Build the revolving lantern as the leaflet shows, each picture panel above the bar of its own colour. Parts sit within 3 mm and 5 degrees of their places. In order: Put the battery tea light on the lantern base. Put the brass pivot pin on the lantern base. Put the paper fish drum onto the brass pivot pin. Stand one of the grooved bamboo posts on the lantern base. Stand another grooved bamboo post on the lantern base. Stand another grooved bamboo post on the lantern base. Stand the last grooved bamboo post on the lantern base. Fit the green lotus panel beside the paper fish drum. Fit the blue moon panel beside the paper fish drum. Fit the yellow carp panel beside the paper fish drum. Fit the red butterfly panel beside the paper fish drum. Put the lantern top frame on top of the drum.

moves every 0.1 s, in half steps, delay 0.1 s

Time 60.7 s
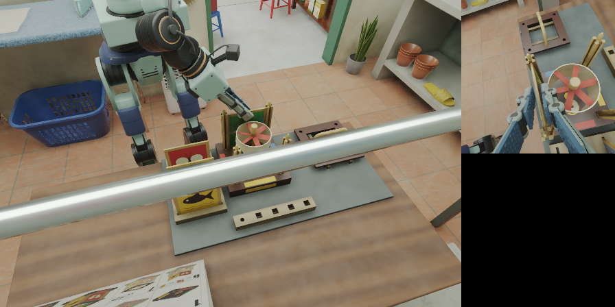C551 R508618380556581516525501403014e470497428

R496470498
R493462498500506500500
R493470498500518500500
R495476496500530500506
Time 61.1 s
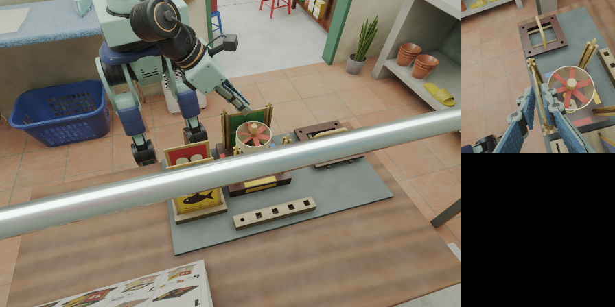C551 R507613380557581513522501402014e468494431

R494478495502536499500
R492478493500538497500
R494480492500538500500e488472537
R493480491500538500500e489474539
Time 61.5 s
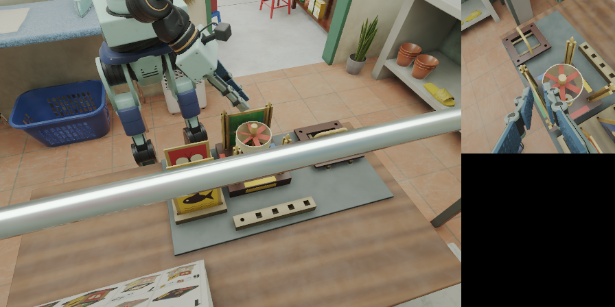C551 R505608378559580498495501400020e464487437

R491480489500538500500
R489482486500538500500
R489484486500538500500
R488488484500538500500
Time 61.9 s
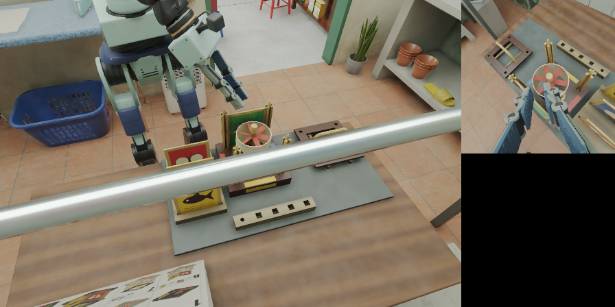C551 R503604376556580481466502406020e461481445

R488488481499538498500
R488490481499538498500
R487494480500540500500
R487494480500538500500
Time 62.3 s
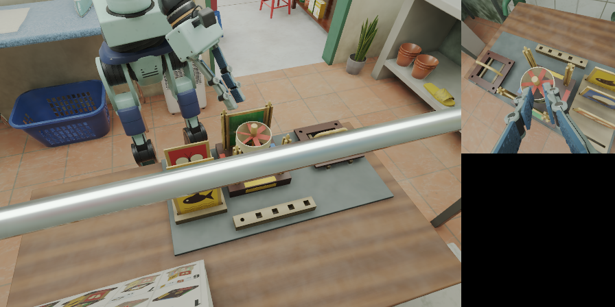C551 R501601372549580465440502420020e458478451

R487496480500536500500
R487498480500538500500
R488498479499538498500
R488500479497538500500
